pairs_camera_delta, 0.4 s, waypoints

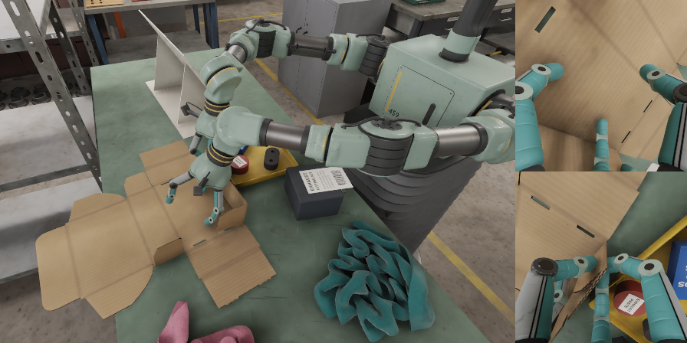R -135 -34 816, -22 77 60, 82 -19 54, 3, tips 0 -14 141, 7 4 139, -5 4 138. L -154 75 725, -46 70 54, -85 -18 -49, 103, tips 0 60 147, 52 -28 147, -52 -28 147. Base. Camera 1460, 3 -71 -71

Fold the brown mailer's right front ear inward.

R: position x=+9 y=+4 z=-8 rotation rx=-0.1 ry=-0.1 rz=-0.2 grip=-3 thumb thumb_x=+0 thumb_y=+3 thumb_z=+1 index index_x=-2 index_y=-1 index_z=+1 middle middle_x=-1 middle_y=-1 middle_z=+2 | L: position x=+0 y=+12 z=+12 rotation rx=+0.0 ry=-0.4 rz=+0.2 grip=+9 thumb thumb_x=+0 thumb_y=+0 thumb_z=+0 index index_x=+0 index_y=-13 index_z=+0 middle middle_x=-1 middle_y=-14 middle_z=-1 | base forward=+0 left=+0 turn_left=+0.1
